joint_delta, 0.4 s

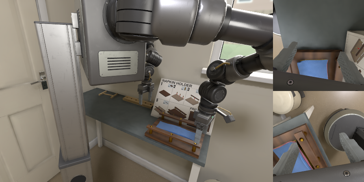R joints 86 32 -123 119 -60 -19 58, 397 -232 175, 0 1 -100, -91 -41 -1, 80. L joints 79 23 -118 127 -68 -27 122, 332 179 168, 0 0 -100, 93 36 0, 80. Torso joints 932. Base. Camera -76 -573 576, 38 85 -37, 92 -40 3

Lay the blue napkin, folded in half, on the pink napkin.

R508572488552496480509500 L511601481542519481380500 T498 B500500500
